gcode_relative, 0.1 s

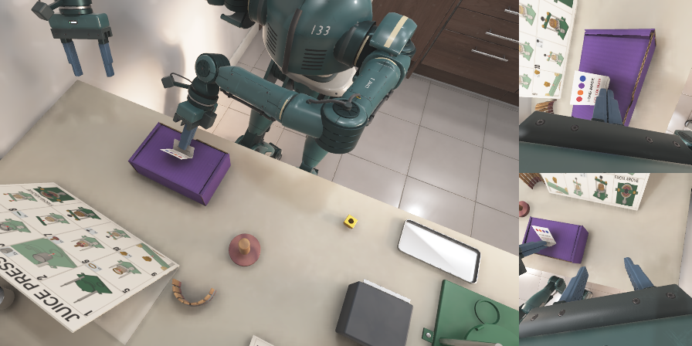R 490 -341 1066, 42 28 -86, 53 -85 -2, 66. L 483 -96 952, 59 -10 -80, -81 -11 -58, 0. Base. Camera 714 274 1604, -37 -23 -90, -56 83 2

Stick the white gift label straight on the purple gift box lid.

T2 G91 G1 X1.9 Y0.1 Z1.4 A0.0 B-0.2 C0.0 S12.3
